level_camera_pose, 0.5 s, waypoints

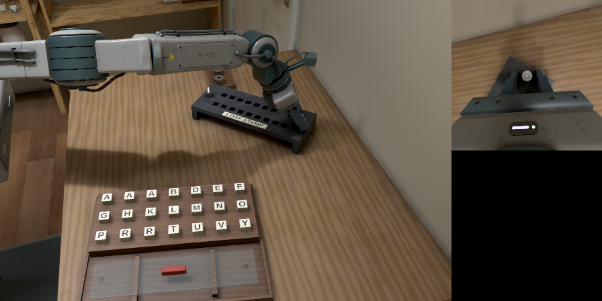R 165 634 793, 50 87 4, 8 0 -100, 41. Camera 697, -2 68 73, 100 2 0
R541658448550587504508500400041

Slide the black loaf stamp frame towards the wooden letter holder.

R541659448550587504508500400013
